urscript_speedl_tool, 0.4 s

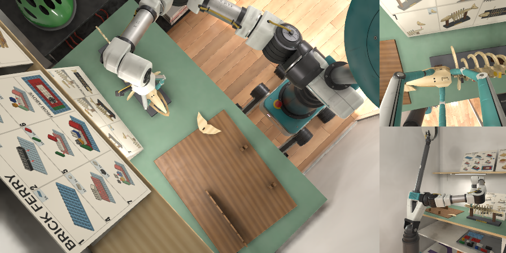R -150 1326 281, 1 100 0, 0 0 100, 47, tips 0 -31 199, 25 14 199, -27 14 198. Base. Camera 1468, 0 99 12, 100 0 0

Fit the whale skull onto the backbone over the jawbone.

speedl(in_tool([0.000, 0.000, 0.000, 0.00, 0.00, 0.00]), a=5)
rq_move(179)
set_thumb([0.000, -0.024, 0.003])
set_index([0.021, 0.016, 0.005])
set_middle([-0.024, 0.020, 0.007])
set_base([0.000, 0.000, 0.000])
